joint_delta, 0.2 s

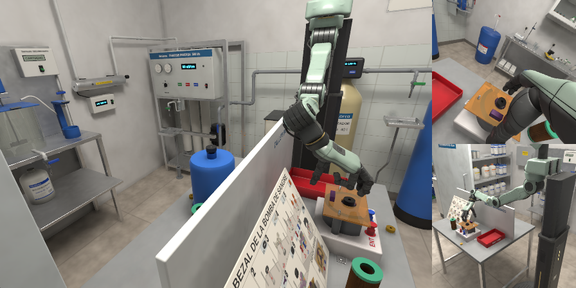R joints -1 53 43 39 -103 -82, 713 133 185, -15 1 -99, -3 100 2, 110, tips 19 -10 148, 31 119 150, 8 120 150, -13 49 80. Torso joints 705. Base. Camera 1381 85 576, -80 -46 -38, -47 88 -5

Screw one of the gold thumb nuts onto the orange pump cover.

R479444618483501598481t500511500i500490500m500489500r500500499
